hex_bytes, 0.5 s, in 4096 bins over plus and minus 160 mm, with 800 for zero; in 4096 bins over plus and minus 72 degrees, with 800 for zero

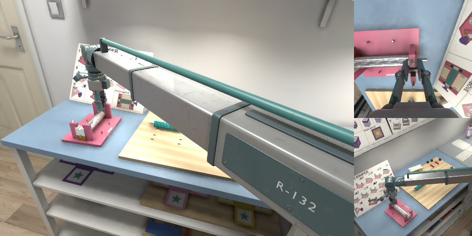R -313 456 828, 0 100 0, 17 0 99, 20. Base. Camera 529, 3 52 85, 100 -5 0

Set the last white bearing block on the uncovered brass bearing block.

8037FE806800800800A7F800800800
